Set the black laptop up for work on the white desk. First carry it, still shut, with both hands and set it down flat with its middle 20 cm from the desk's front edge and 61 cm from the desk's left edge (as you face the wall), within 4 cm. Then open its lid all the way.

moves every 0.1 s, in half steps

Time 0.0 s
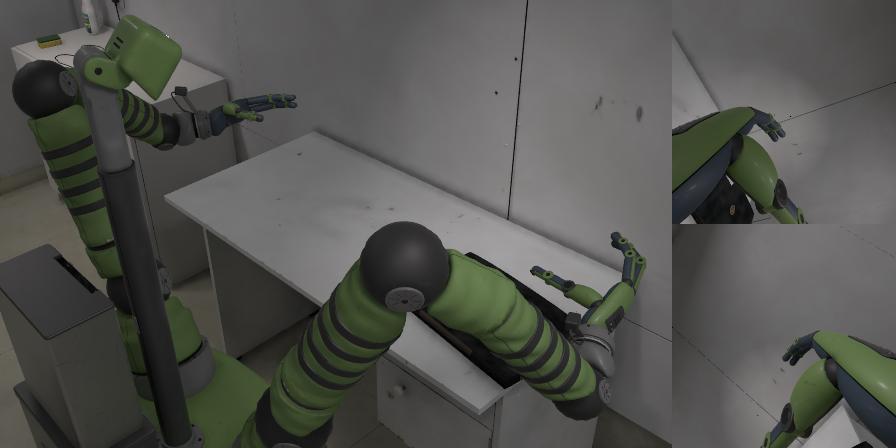C532 R589677506479491597595475518118t515472641i523610644m506610644e513625432 L459663631590483460457486411118t515527641i523390644m506390644e368617559

R499498498 L497498499
Li499500500m500502500
Li497500500m499521499
Li495500500m498554481
L499500498i494500500m500566457
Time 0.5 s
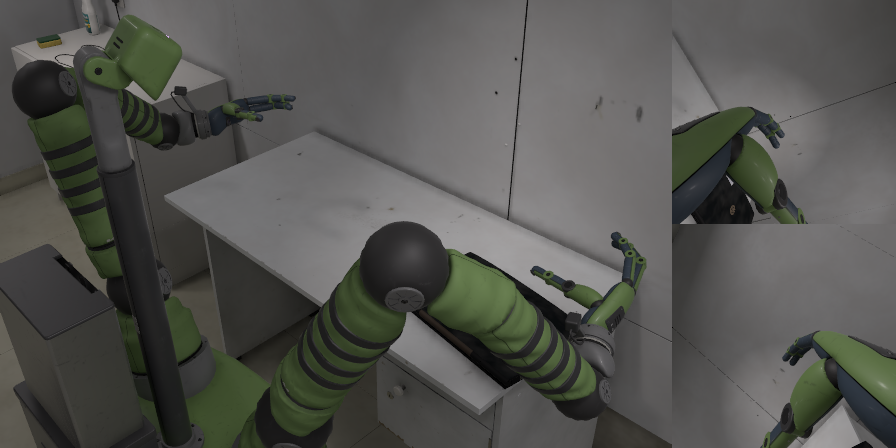C532 R589677505479491597595475518118t515472641i523610644m506610644e513625432 L458663632590483460457486411108t515528641i520390644m505419639e368617559

Li495500500m502547443
hold
hold
Lm500501495
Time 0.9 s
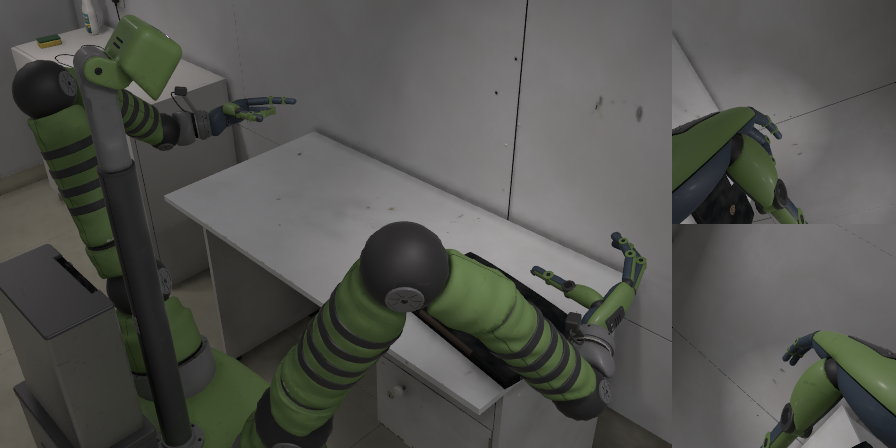C532 R589677505479491597595475518118t515472641i523610644m506610644e513625432 L459663631590483460457486411085t515528641i515390644m506466583e368617559

hold
Ri499500500m500498500
Ri497500500m499475497
Ri495500500m498442479
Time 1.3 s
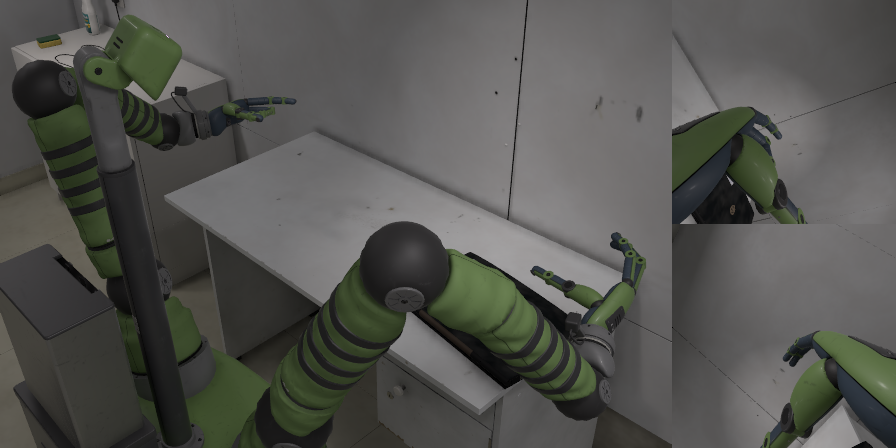C532 R589677505479491597595475518118t515472641i522610644m506602643e513625432 L459663631590483460457486411084t515528641i515390644m506466581e368617559

Ri494500500m500433451
Ri495500500m502456450
Rm502484464
hold
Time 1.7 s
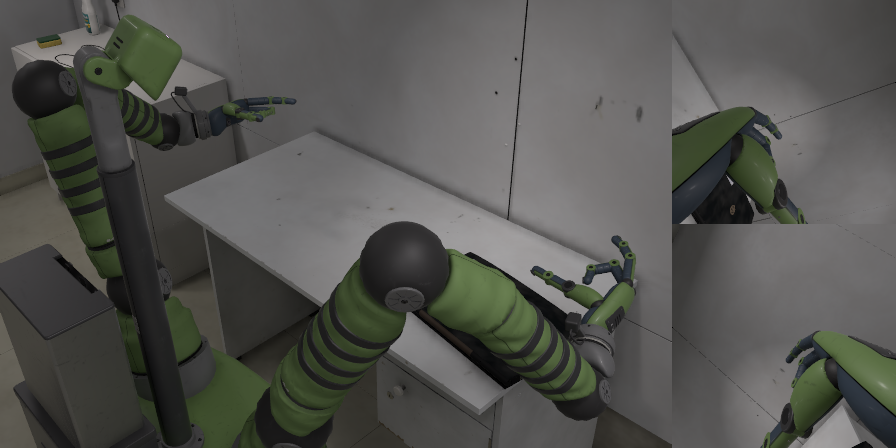C532 R589677505479491597595475518085t515472641i515610644m506534588e513625432 L459663631590483460457486411084t515528641i515390644m506466581e368617559

Rm500499493
hold
R499508506496500501500 L508510502501502502500
R501520512489500502500 L524526503506502506500
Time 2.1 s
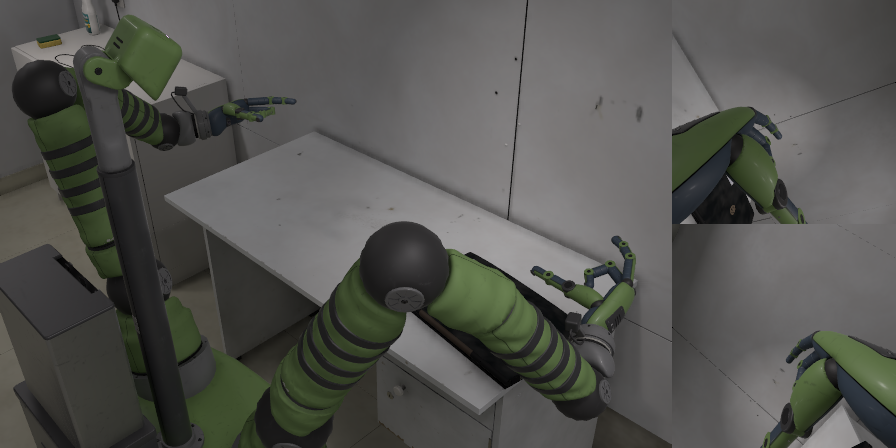C532 R589677506479491597595475518085t515472641i515610644m506533581e513625432 L459663631590484459457486411084t515528641i515390644m506466581e369617560

R503540522481498503500 L548550506511506509500
R507558532470496506500 L569572509516508516500
R510570539464494507500 L583588512520510518500
R512576543460494508500 L591596513522510521500
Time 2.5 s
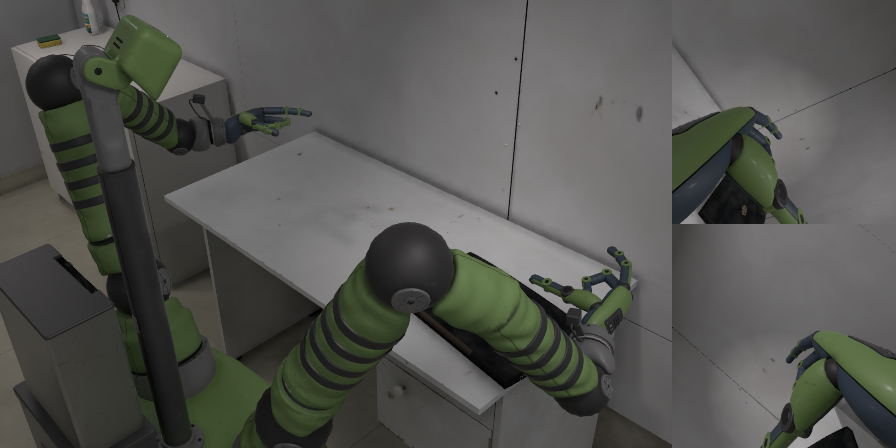C532 R590686510477503597595480523085t515472641i515610644m506533581e515625433 L468674633589493455455490412084t515528641i515390644m506466581e372619570

R512580543460494508500 L593600512522512521500
R512580543458494506500 L593600512523512523500
R513582544458494506500 L593602512525512522500
R513580544457492505500 L593600512526512524500
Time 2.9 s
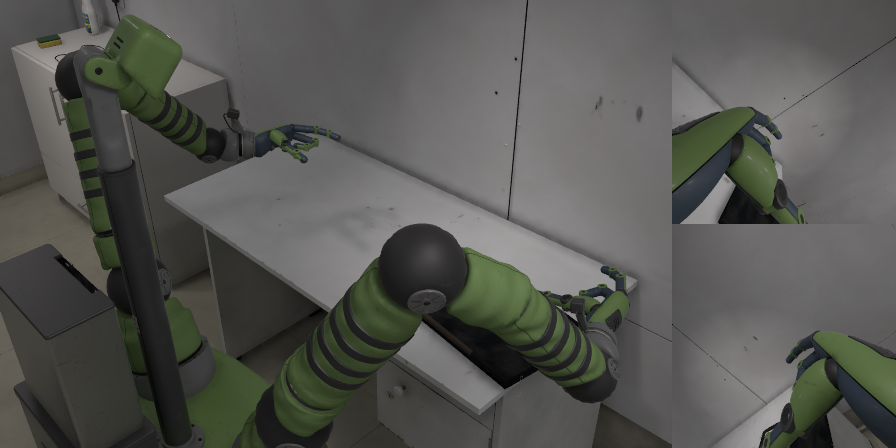C532 R592700517473524593595490530085t515472641i515610644m506533581e519627434 L483691635586509449450495414084t515528641i515390644m506466581e378623587

R514582546457492505500 L593600512526512524500
R514582546456490503500 L593600512527512525500
R514584546458490502500 L592602510527514525500
R515584548460488501500 L592602510528514527500
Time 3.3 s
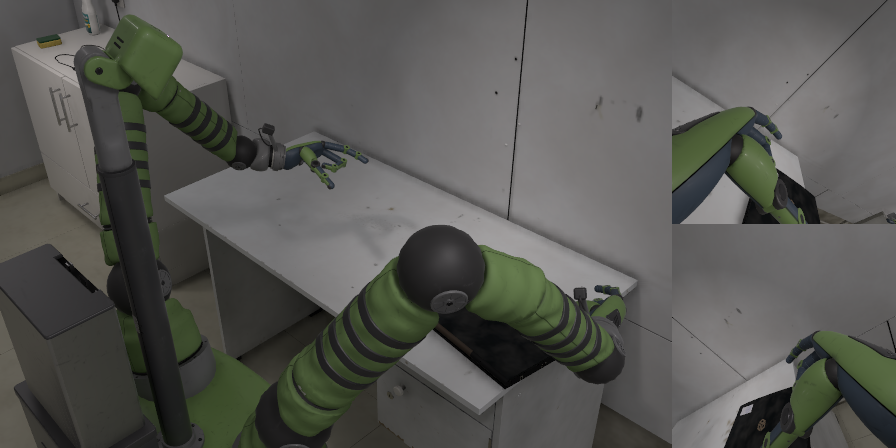C532 R594714524467544584593501536085t515472641i515610644m506533581e525630437 L498708636579528446444500417084t515528641i515390644m506466581e388630600

R515586548460488498500 L592602510529514529500
R515588550459488496500 L592602510531514528500
R515588550461486493500 L592602510532514529500
R515588550462486490500 L590602512533516531500
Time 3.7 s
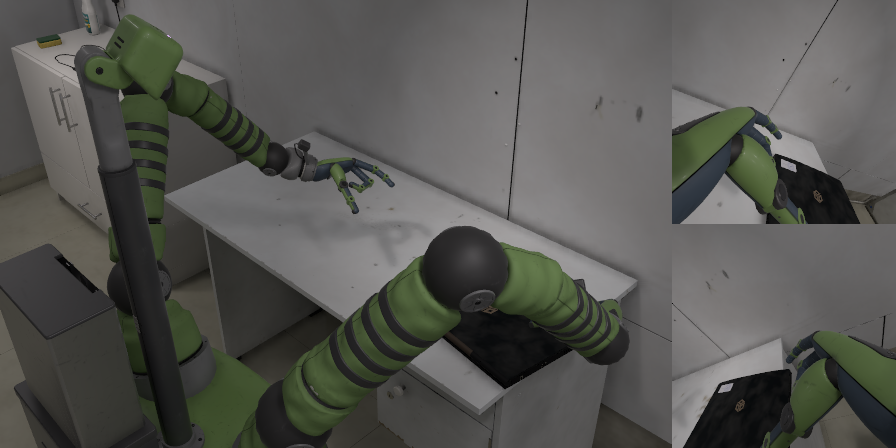C532 R596730531462561570591508542085t515472641i515610644m506533581e533634443 L512726638569548446437504423084t515528641i515390644m506466581e400637610

R516588549465486487500 L587600511534516532500
R514586549465486485500 L584598510534516532500
R513584547468486481500 L582594510534516532500
R511582545470486477500 L576588509534516532500
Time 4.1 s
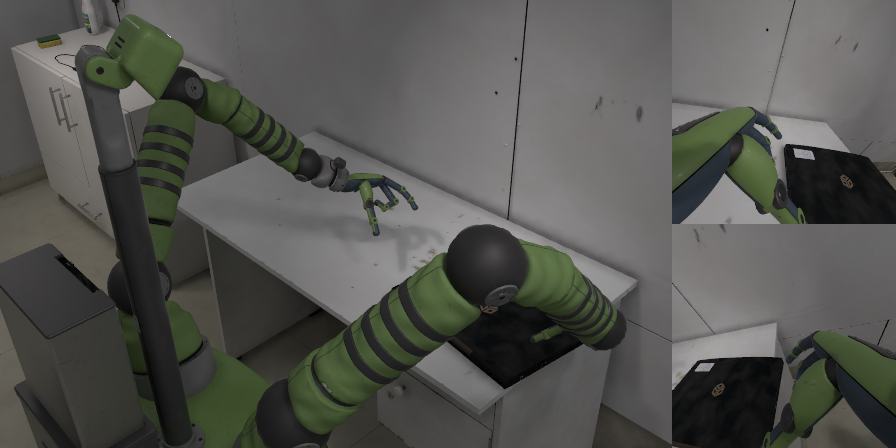C532 R599745538462575554588510547085t515472641i515610644m506533581e541639451 L525743640554568450429505430084t515528641i515390644m506466581e414645616

R512578543473488475500 L571584508536516531500
R511574541475488474500 L563578508536516531500
R509568538476490472500 L558572507535516530500
R506562534479492473500 L549564505532516529500
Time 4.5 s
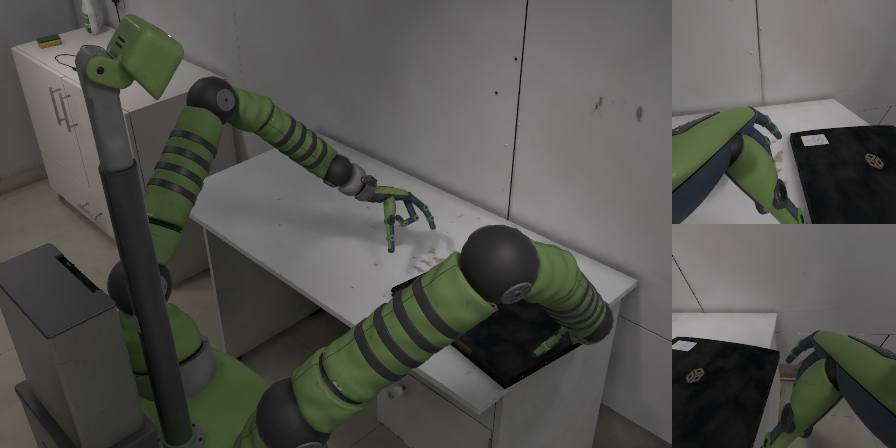C532 R601758544470587540585506552085t515472641i515610644m506533581e546645458 L535757642536584460422504438084t515528641i515390644m506466581e430651615

R506556530482494474500 L542558505527514525500
R506552527484496477500 L537552504525512522500
R506544523489498483500 L529546504518508517500
R506538520 L522540504
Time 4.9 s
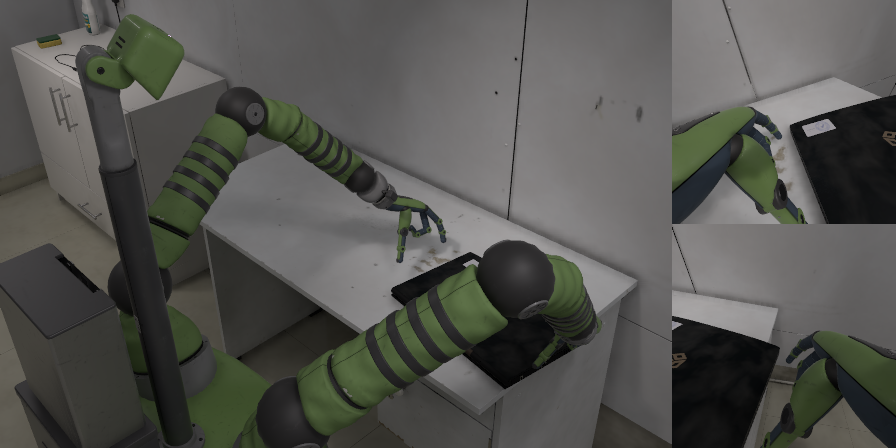C532 R603767548481593531584500554085t515472641i515610644m506533581e552652458 L540767644522593470417502444084t515528641i515390644m506466581e444655610

R505528514 L515530504
hold
hold
hold
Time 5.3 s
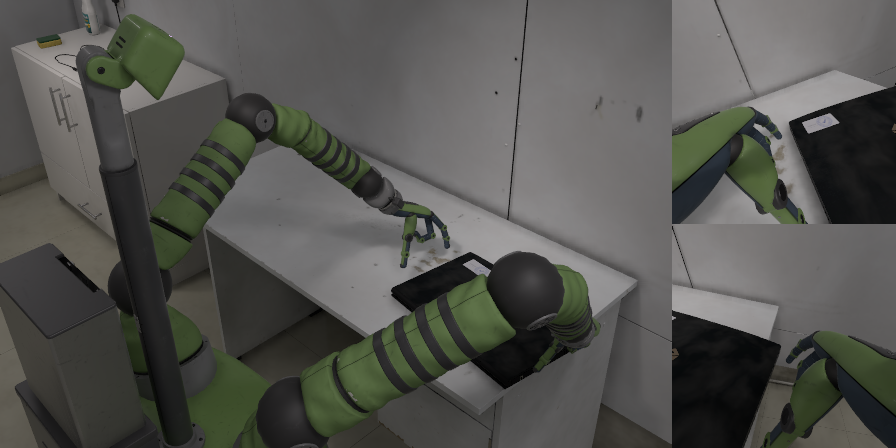C532 R604771550482594529584499554085t515472641i515610644m506533581e555656458 L542771644520594472417501445084t515528641i515390644m506466581e447657609

hold
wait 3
R496498498 L496496498
hold
hold
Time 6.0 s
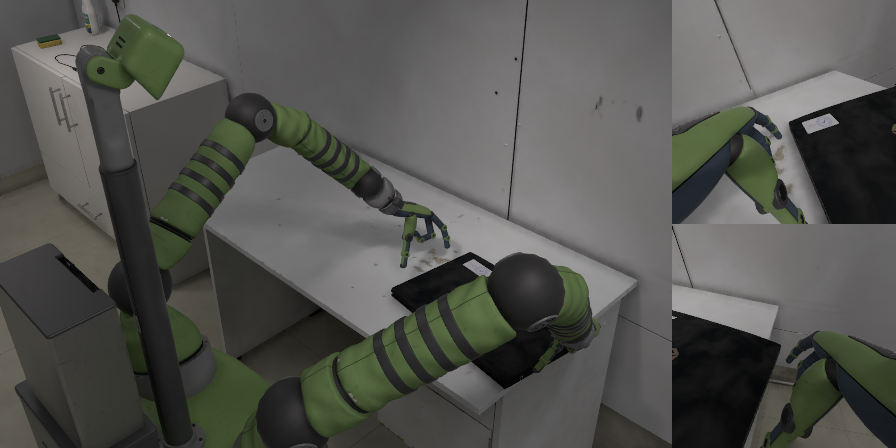C532 R604771550482594530584499554085t515472641i515610644m506533581e555656458 L542771644520594472417502445084t515528641i515390644m506466581e447657610

L497498499
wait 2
R498498501 L497500499
R497502502 L498502497
R495504503 L501506494
R493508504 L502510492
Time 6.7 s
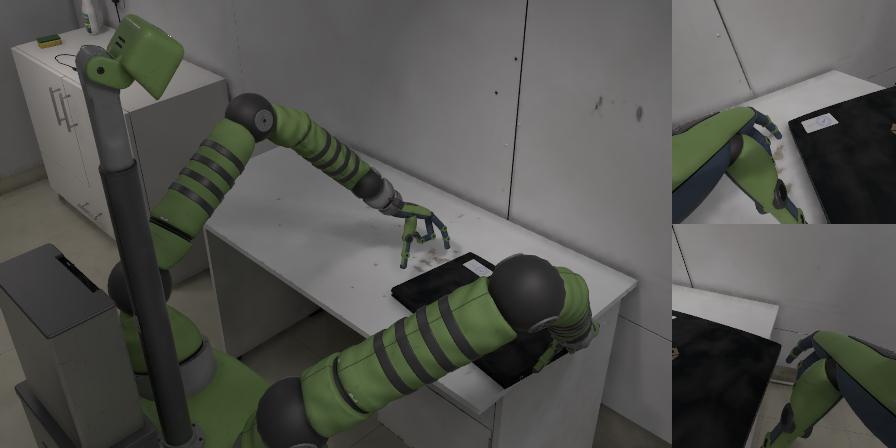C532 R604771550482594530584499554085t515472641i515610644m506533581e556656458 L542771644520594472417502445084t515528641i515390644m506466581e447657610

R494510506 L502510492
R494512506 L501510494
R496510505 L501510494
R495510503 L501512494
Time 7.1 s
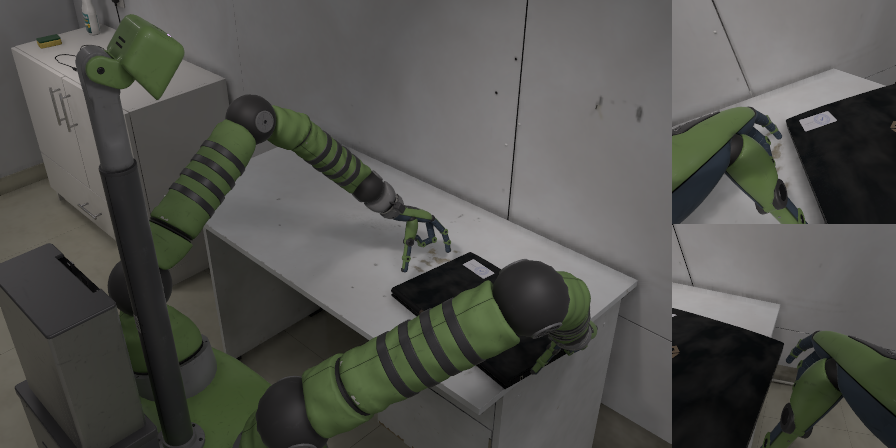C532 R603773551482594530584499554085t515472641i515610644m506533581e557658457 L543773643520594472417502445084t515528641i515390644m506466581e447659611

R495510503 L500512493
R495512503 L500512493
R495512503500498500500 L501512494
R495512503 L499512496
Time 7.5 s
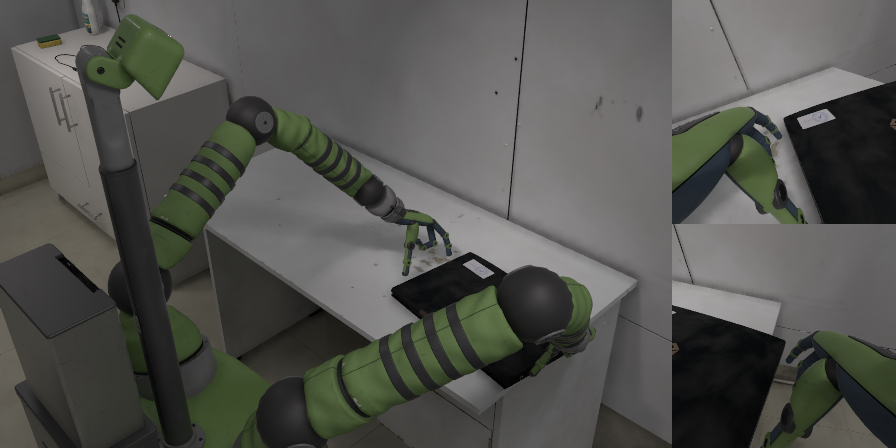C532 R603776552482594529584499554085t515472641i515610644m506533581e558661457 L543775642520594472417502445084t515528641i515390644m506466581e447660612

R497512502 L501514497
R497512502 L499512496
R497512502 L499512496
R497514499 L499512498
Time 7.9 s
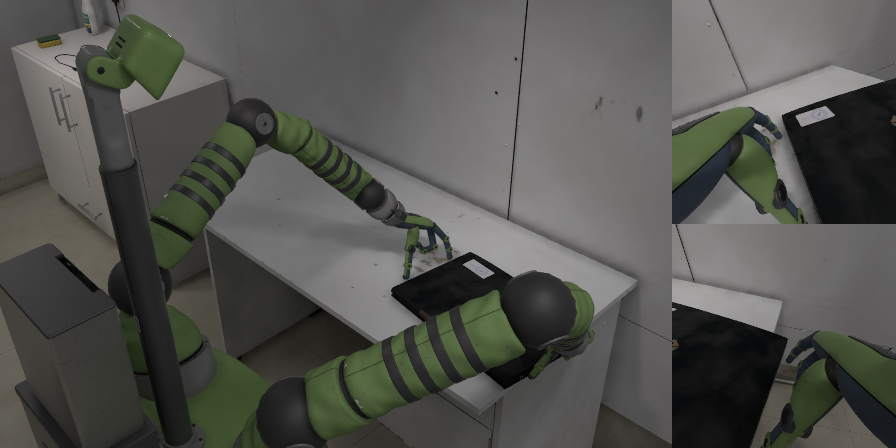C532 R603778552482594529584499555085t515472641i515610644m506533581e560663457 L544778642520594472417502445084t515528641i515390644m506466581e447662613

R497512499 L499514498
R497512499 L499514498
R497510502 L499512498
R497510499 L499512498
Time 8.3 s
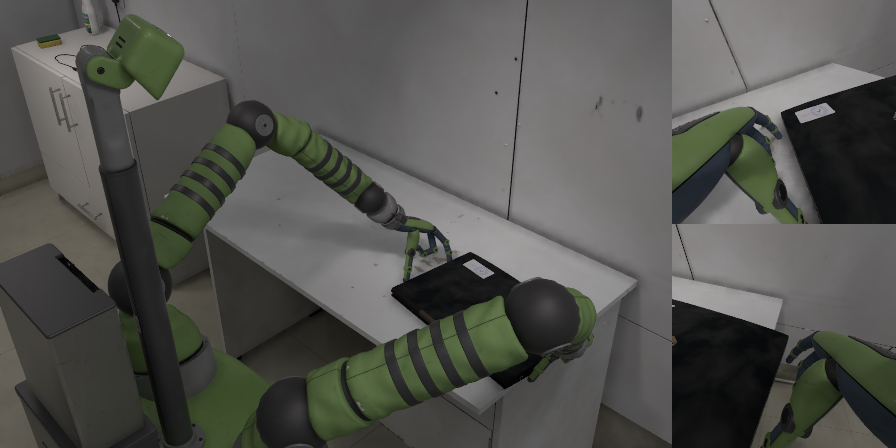C532 R602780552482594529584499555085t515472641i515610644m506533581e561665456 L544780641520594472417502445084t515528641i515390644m506466581e446664615

R497506499 L499512498
L499514498
L497512499
L497498499
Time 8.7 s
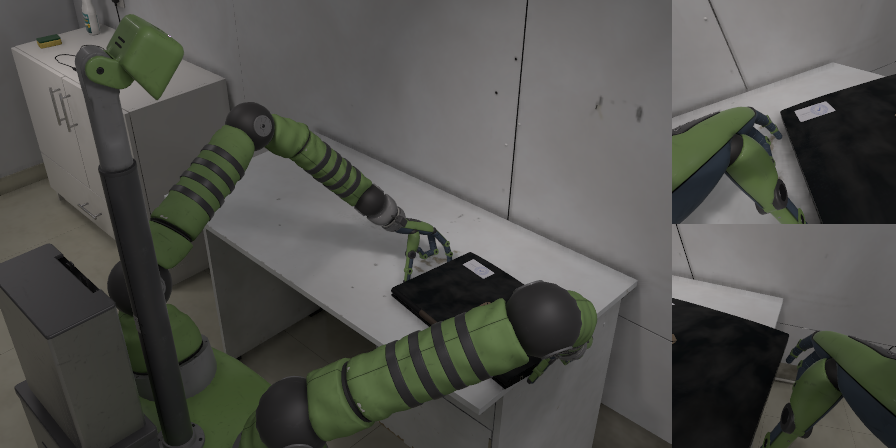C532 R602781552482594529584499555085t515472641i515610644m506533581e562666455 L544781641521594473417502445085t515528641i515390644m506466581e446666617

hold
hold
hold
hold
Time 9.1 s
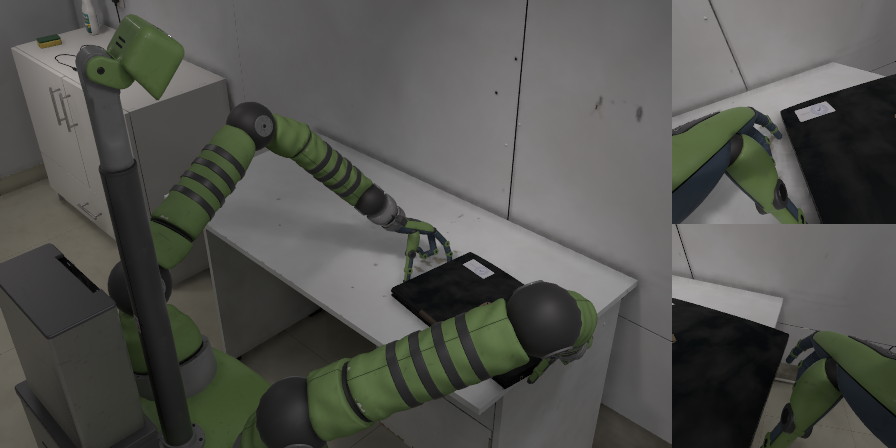C532 R602781552482594529584499555085t515472641i515610644m506533581e562666455 L544781641520594472417502445085t515528641i515390644m506466581e446665616

hold
R496496508501500497500 L503496491500498500500
R492496517 L508494483
R486496526 L514494474
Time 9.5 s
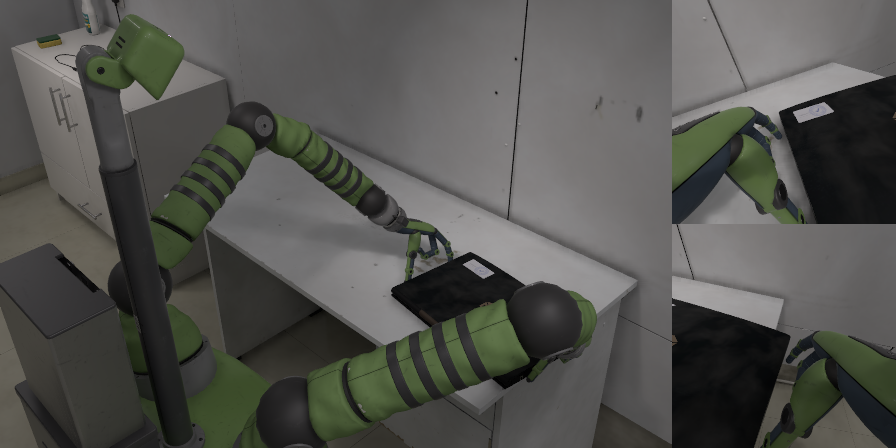C532 R602781554483594530584498555085t515472641i515610644m506533581e562667455 L545781640520594472417502444085t515528641i515390644m506466581e446665616

R481496530 L518496469
R476496533 L521498467
R469498540 L524498460
R465498545t505501501i504501500 L528500452t504499501
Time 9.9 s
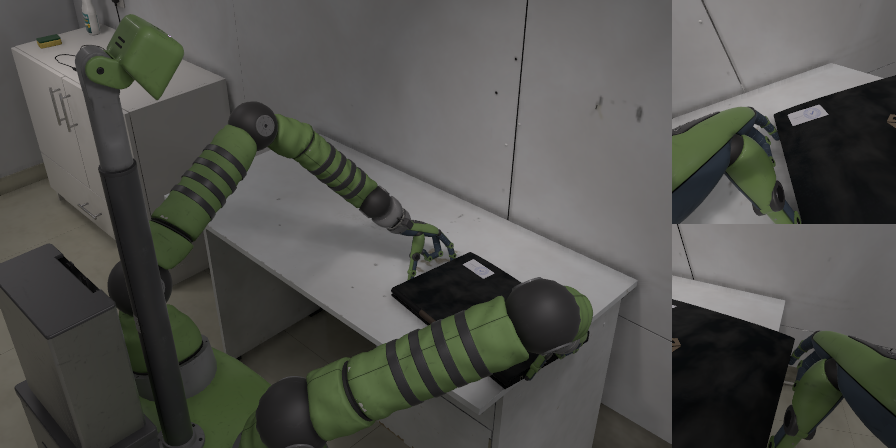C532 R601780556484594529584498554086t507470639i509609643m506533581e562667458 L547780638520594474418502443085t508529640i510390643m506466581e447664615

R462498550t509502502 L530500448t508498501
R462494547i507502501 L528496449t510498502
R463488545t514504503i509502501 L528490452t512497503i508499501
R465478545t516504503i511502501 L526480453t514497503i510499501
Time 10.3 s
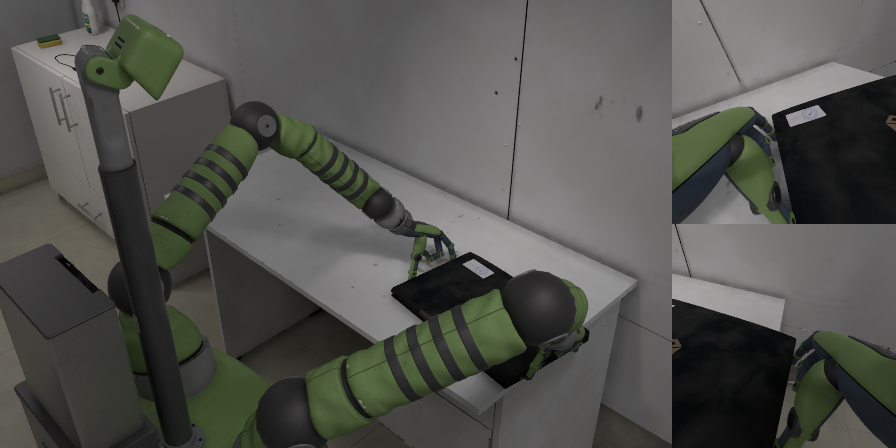C532 R600780558485595527585499552085t501472639i507611643m506533581e561665460 L547780637519595475419501442085t502528639i507389643m506466581e449663613

R466466542t518503503i512501501 L527470455t516497503i511500502
R466454542t521503503i513500502 L527456455t519497503i512501502
R465442541t524502502i515498502 L527444455t522498502i514502502
R465442538t525501502i516497502 L526440453t524500502i515504502
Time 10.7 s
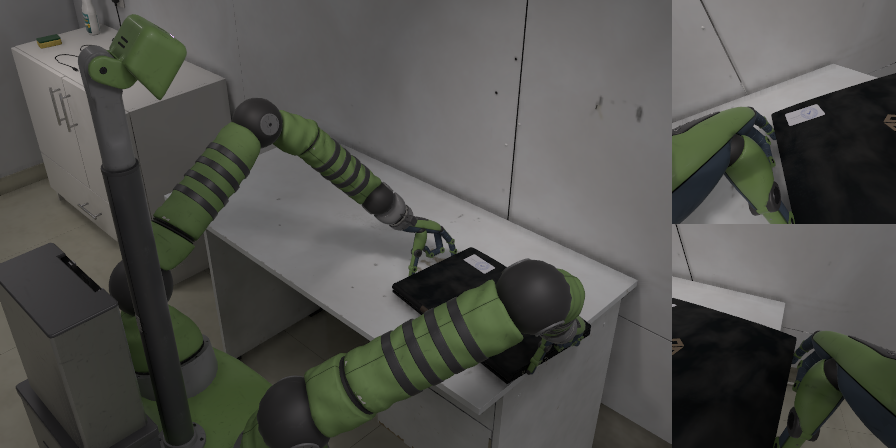C532 R600776558485595527585498553083t502475640i507614642m506533581e559662462 L547776637519595476419501442083t502525640i507387642m506466581e450660609

R465448538t525500502i517496503e486476515 L525448452t525500502i517505503
R465462541i518495503e492488513 L525462452i517506503
R465472541i519494503e497496514 Li518506503
Ri519494503 Li519506503
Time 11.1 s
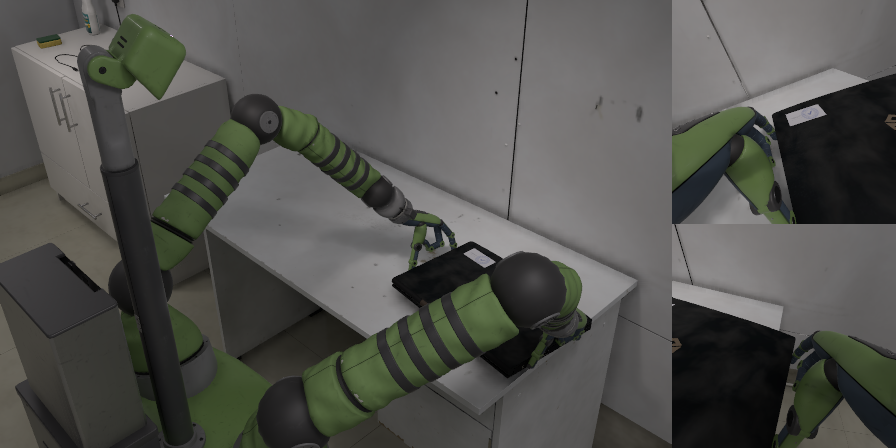C532 R601772558486595527585498552084t503474640i509612643m506533581e557658462 L547772637519595476419502442084t503526640i508388642m506466581e450657606

Ri520493503 Lt523499502i519507503
Ri520493503 Li520507503
Ri521492503 Li521508503
Ri522492503 L527484450i522508503
R452482554i522491503 L516482460i523509503
R439478568 L503480472494506494500
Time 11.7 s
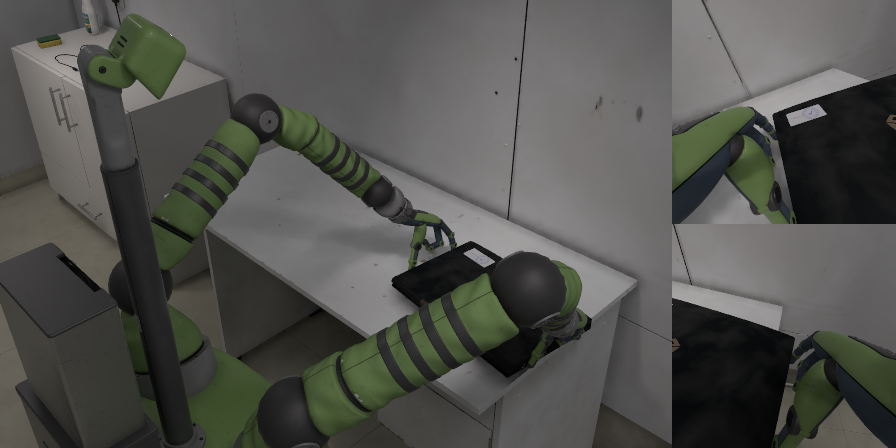C532 R601772558486595527586498552084t503474640i510612643m506533581e557658462 L547772637519595476419501441084t504527640i509388643m506466581e450656606

R417474592508490504500 L480478492i522510503e481490508
R399472612508488504500i522491502 L461474510494504494500e467488515
R385472626i522491502 L445474523e457486519
R378472633508486504500i522491502 L440474529491504494500i522510503
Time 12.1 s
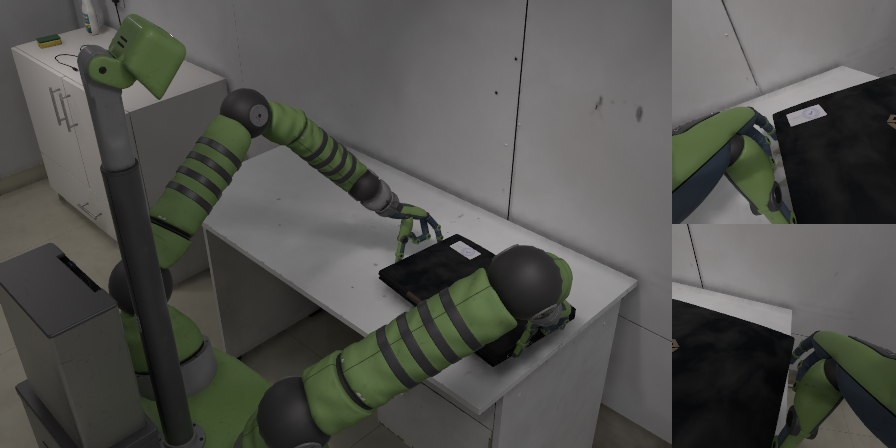C532 R593771567485595527585498553085t503473640i510611643m506533581e556658467 L538771645520595477420502440084t504527640i509389643m506466581e443654610

R376472635i522490503 L438478530491504494500t523497502
R375474633508486504500t524503503e491512583 L438478530492504496500
R375476633e491514586 L440480529494504494500t523497503i522511504
R372476632508486504500t524504503e489516587 L441480530494504494500
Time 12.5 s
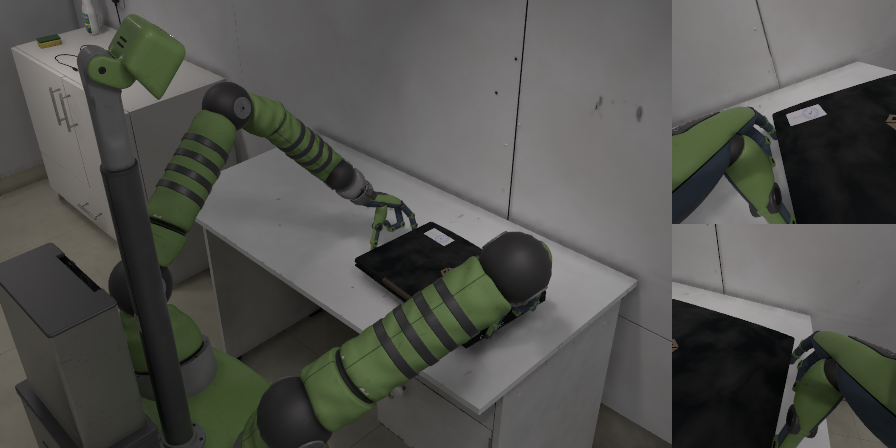C532 R581770581485595527583498555085t503472639i510611643m506533581e555659476 L523769658520595477422501438084t504526640i508388642m506466581e434652614

R372478632e484518591 L442482532493504493500i522512504
R371478631508488504500e481520593 L442484532493504493500t523497503
R371480631506488506500t524505503e479522594 L444486531i522512504
R373478630508488504500t524505504e476524596 L445486533494504494500t523496503
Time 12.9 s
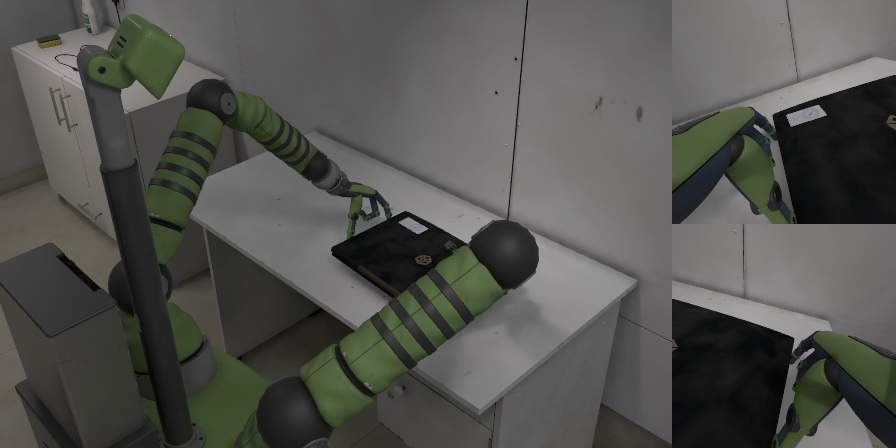C532 R568770596484595526582498557085t503472639i510610643m506533581e553661488 L508769671521595478424502435084t504527640i508389643m506466581e426652618

R372480628508488504500t524506504i522490503e471526597 L445488533i522513504
R372482628508488504500t524506504e467528597 L448490533494506494500
R369482627506488506500i522490504e464530600 L446492534493506493500t523496503i522513503
R371484626506488506500t524507504 L449494535493506493500
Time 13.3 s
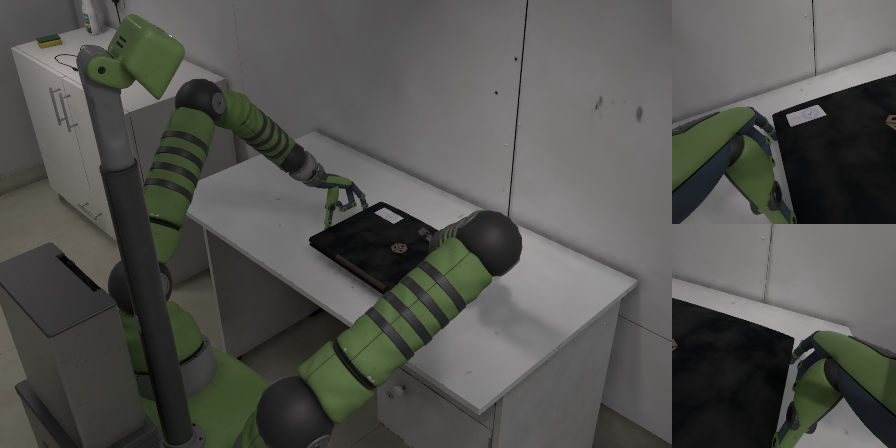C532 R555770611484595525580498560084t503473639i510611643m506533581e550664500 L493769684521595479426502433084t504527640i508389643m506466581e420653621

R369484625t524506503 L449496535493506493500i522514503
R369488625509490506500t524504503 L451498535493506493500t523495503
R372490621509490506500t523502503 L455500533493506493500i523514504
R376492613509490506500t523500502i521489503 L461504529493506493500t523494503
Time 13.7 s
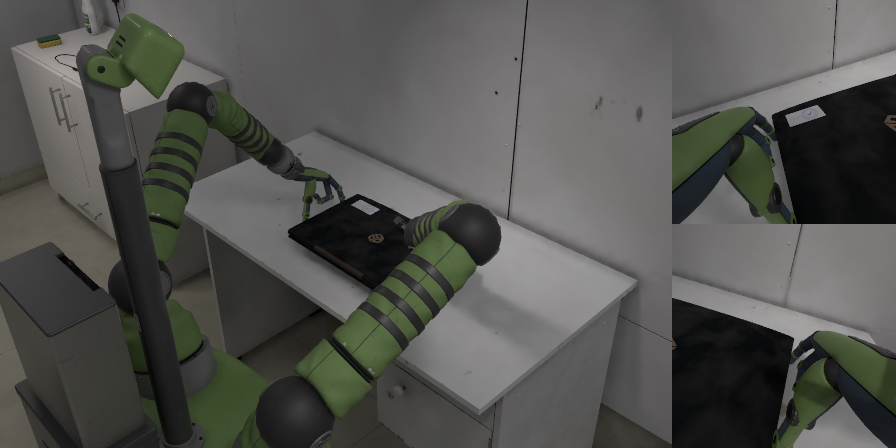C532 R542771625483595525578498562084t503473639i511611644m506533581e544669513 L478770696522595479427501431084t504527640i507389642m506466581e414657626

R384494603507490507500t523499501i521489502e454542582 L473506521t523495503e497532521
R393494592t523497500e457542572 L486506512494506492500
R404496579507490507500t523496500 L499508503i523516505
R412498569 L509510496
